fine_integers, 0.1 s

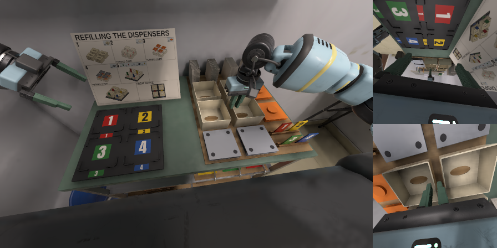R 512 -255 930, 0 0 -100, 1 100 0, 14. L 540 298 1042, 0 -65 -76, 98 -13 11, 110. Base. Head -8 55. Camera 184 -10 1303, 57 -8 -82, -14 -99 0
51214,-25475,93015,221,31402,-62,1350,54014,29781,104157,19413,16310,-5970,11000,0,0,0,-1376,9584

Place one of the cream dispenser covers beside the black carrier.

51226,-25377,91315,208,31389,-49,1350,54019,29779,104194,19414,16310,-5971,11000,-13,-27,-1,-1375,9583
